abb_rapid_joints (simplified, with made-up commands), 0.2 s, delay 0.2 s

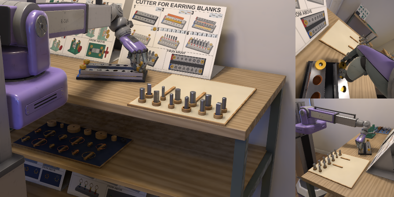R joints -8 81 191 -37 -94 110, 704 -26 52, 1 -3 -100, -17 -98 3, 17, tips 14 32 121, 24 65 123, 6 62 122, -8 29 64, -17 31 57. Torso joints 702. Base. Camera -864 -854 626, 83 42 -37, 45 -89 1
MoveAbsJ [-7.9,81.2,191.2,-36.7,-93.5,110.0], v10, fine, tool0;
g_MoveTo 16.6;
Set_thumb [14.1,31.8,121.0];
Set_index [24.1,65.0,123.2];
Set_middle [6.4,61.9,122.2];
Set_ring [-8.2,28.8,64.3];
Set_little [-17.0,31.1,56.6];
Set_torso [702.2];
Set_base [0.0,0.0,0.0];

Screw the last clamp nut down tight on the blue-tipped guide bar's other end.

MoveAbsJ [-5.3,82.1,259.6,-25.5,-112.1,137.5], v1500, fine, tool0;
g_MoveTo 1.5;
Set_thumb [22.4,56.7,110.0];
Set_index [20.8,46.1,117.7];
Set_middle [5.7,49.0,116.9];
Set_ring [-8.6,29.2,62.6];
Set_little [-16.3,30.6,57.6];
Set_base [0.2,-0.1,0.0];
